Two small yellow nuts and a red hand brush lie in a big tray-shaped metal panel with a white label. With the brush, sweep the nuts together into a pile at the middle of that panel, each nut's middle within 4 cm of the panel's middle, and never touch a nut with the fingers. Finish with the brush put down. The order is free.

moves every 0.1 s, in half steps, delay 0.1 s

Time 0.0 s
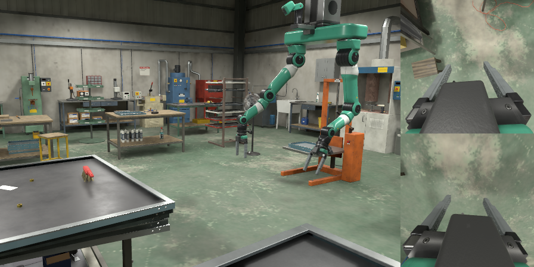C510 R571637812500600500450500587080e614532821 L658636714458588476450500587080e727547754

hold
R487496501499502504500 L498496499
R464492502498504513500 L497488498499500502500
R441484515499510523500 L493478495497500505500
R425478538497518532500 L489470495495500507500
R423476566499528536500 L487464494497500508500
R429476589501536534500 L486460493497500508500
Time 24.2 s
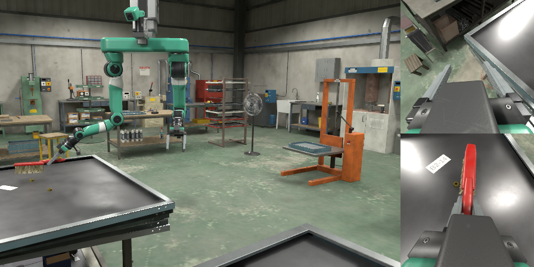C510 R273633739431570482475500597022e368569775 L466602704500566425400500500080e466559811

hold
hold
hold
hold
R496500509500494500500
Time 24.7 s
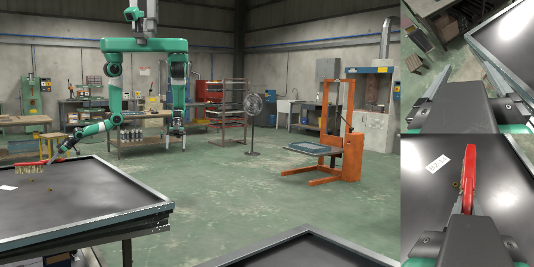C510 R273633740431571482474500597022e367569775 L466602705500566425400500499080e465559812

R491500520500488500500
R484502540500476500500
R478502553499468502500
R477510555501468503500
R481520545499472504500
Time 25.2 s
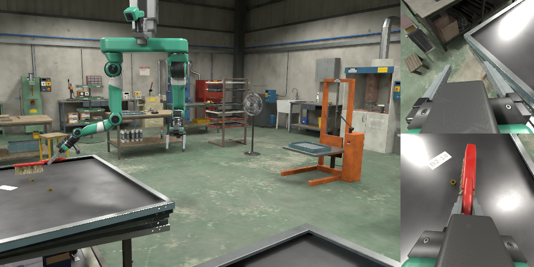C510 R271634745436571473462501592022e367569775 L466602705500566425400500499080e465559812

R490536525502480504500
R501548503501488503500
R514546480501488503500
R526534459499486502500
R535518442500480500500
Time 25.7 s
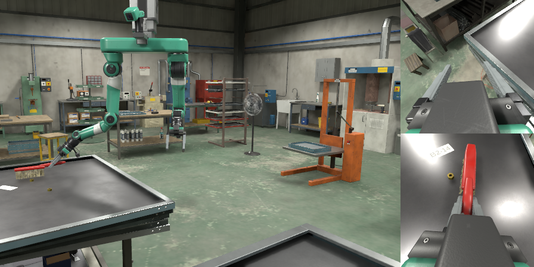C510 R270642748438571465450500587022e361568775 L466602705500566425400500499080e465559812

R543506430500476500500
R548500424500472500500
R552498424499472502500
R554498425500470500500
R555498426500470500500
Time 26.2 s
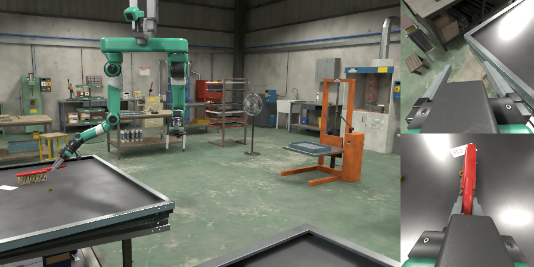C510 R279643735445571455436499577022e364569774 L466602705500566425400500499080e465559812

R560498430500470500500
R563500434499472502500
R565500438500472500500
R564500442500474500500
R563500447498474499500
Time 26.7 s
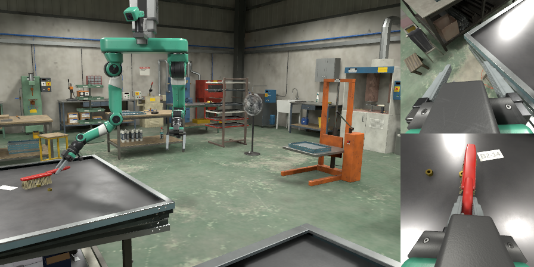C510 R291643721455571446422499563022e367569775 L466602705500566425400500499080e465559812

R563500451498476499500
R553500459498478499500
R543498469500482500500
R520494485
R497486501
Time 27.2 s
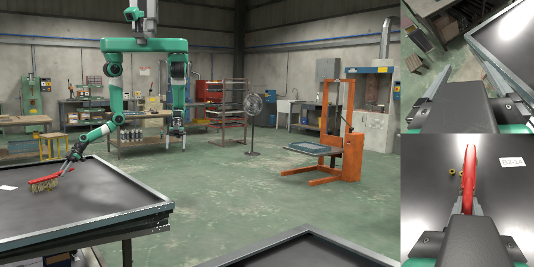C510 R302643713464571439414499551022e369568777 L466602705500566425400500499080e465559812

R469478517498500499500
R450470531497508501500
R438474545497520501500
R434482554499532502500
R441500554499534502500
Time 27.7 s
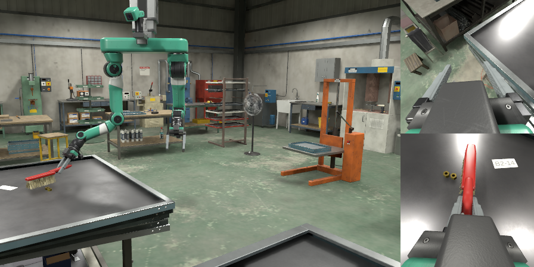C510 R295639717462571441416500554022e369568776 L466602705500566425400500499080e465559812

R452514545499528502500
R468524529499518502500
R481526516500510500500
R493518507
hold
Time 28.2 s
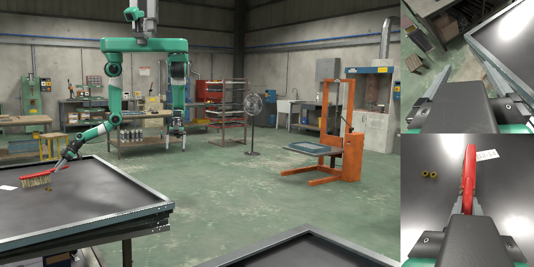C510 R287643724453571448426500567022e366569775 L466602705500566425400500499080e465559812

hold
hold
R500502500500500500538
hold
hold
hold
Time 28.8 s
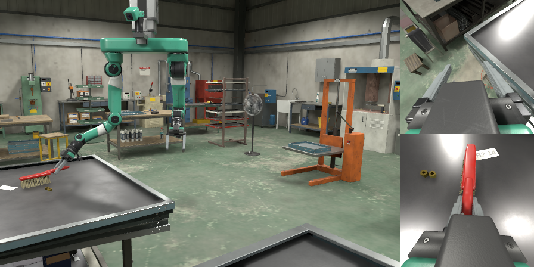C510 R287643725452570447426500567022e366569775 L466602705500566425400500499080e465559812

R500500500
hold
R500498500500500500520
R502490501
R502480504498500503500
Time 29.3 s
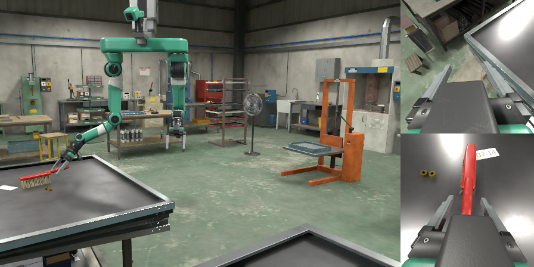C510 R287644725452571448426500567074e366569775 L466602705500566425400500499080e465559812

R507460507495500504500
R511442512491500506500
R516422516488500511500
R520412521485500514500
R523408523484500516500
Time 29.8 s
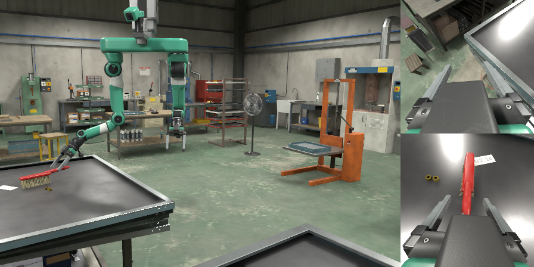C510 R288635726450567445426500567080e372568777 L466602705500566425400500499080e465559812

R525410524483500515500
R520424521484500513500
R514444515488500511500
R509468508
hold
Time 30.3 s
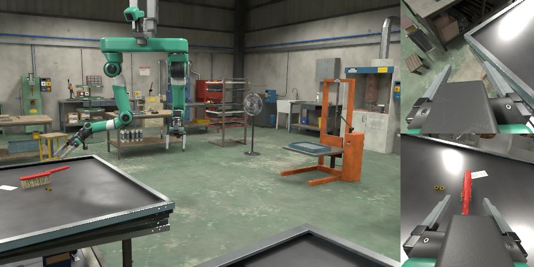C510 R292619731445556439426500567080e384566777 L466602705500566425400500499080e465559812

R502494501
hold
hold
hold
hold
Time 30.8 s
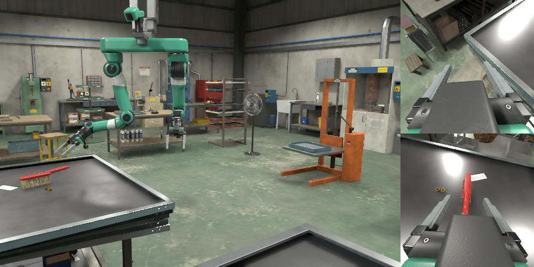C510 R293617731444555438426500567080e386566777 L466602705500566425400500499080e465559812

hold
hold
hold
hold
hold
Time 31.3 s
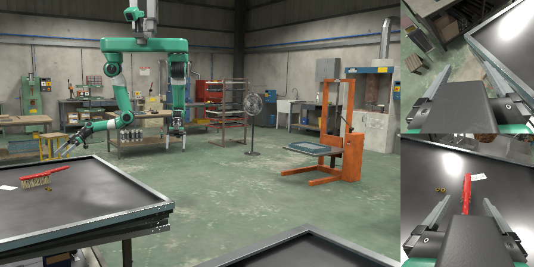C510 R293617731444555438426500567080e386566777 L466602705500566425400500499080e465559812

done
